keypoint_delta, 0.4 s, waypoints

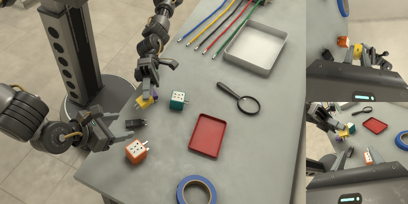R -69 608 395, 68 54 51, 61 -2 -79, 67. L 3 615 500, -3 17 -99, -28 -95 -15, 20. Camera 740, 3 78 62, 100 -3 0

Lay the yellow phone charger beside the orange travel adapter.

R509481570514496489500494498 L500501500507519502495482496
